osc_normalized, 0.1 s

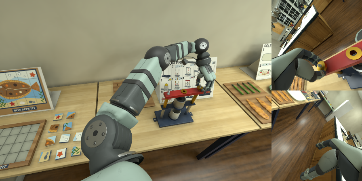R 445 -222 1182, 0 0 -100, 91 -42 0, 81, tips 13 -8 103, 20 86 105, 5 88 106, -9 34 55. L 578 324 1121, 1 0 -100, -10 100 0, 20, tips 12 -21 104, 20 -55 106, 5 -52 105, -9 -36 47. Base. Head 65 46. Camera 91 72 1552, 29 63 -72, 91 -42 0

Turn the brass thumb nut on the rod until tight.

[0.000, 0.000, 0.000, 0.000, 0.000, 0.000, -1.00, 0.000, 0.000, 0.000, 0.000, 0.000, 0.000, 0.000, 0.000, 0.000, 0.000, 0.000, 0.000, 0.000, 0.000, 0.000, 0.000, 0.001, 0.015, 0.85, -0.009, 0.046, 0.012, 0.006, -0.035, 0.013, 0.000, -0.017, 0.010, 0.000, 0.000, 0.000, 0.000, 0.000, 0.000, 0.000, 0.000]
